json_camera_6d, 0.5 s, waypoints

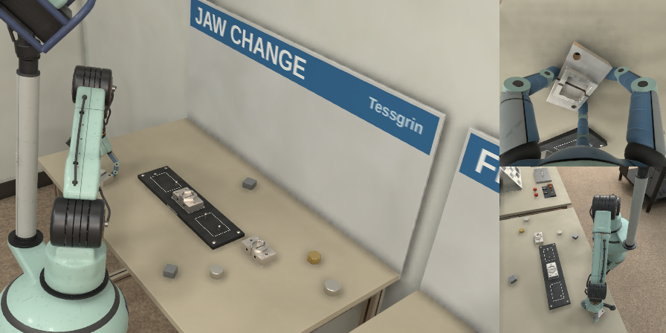R -519 24 2004, -8 84 53, 47 -44 76, 73, tips 0 -47 147, 38 22 147, -37 22 146. Base. Camera 1128, 7 -85 -53
{"arm": {"position": [-0.519, 0.024, 2.004], "rotation": [-0.877, -0.310, 0.366, 0.474, -0.437, 0.764], "gripper": 0.073, "thumb": [0.000, -0.047, 0.147], "index": [0.038, 0.022, 0.147], "middle": [-0.037, 0.022, 0.146]}, "base": [0.000, 0.000, 0.000]}

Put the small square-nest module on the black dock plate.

{"arm": {"position": [-0.519, 0.024, 2.004], "rotation": [-0.877, -0.310, 0.366, 0.474, -0.438, 0.764], "gripper": 0.046, "thumb": [0.000, -0.027, 0.143], "index": [0.019, 0.010, 0.141], "middle": [-0.018, 0.009, 0.141]}, "base": [0.000, 0.000, 0.000]}
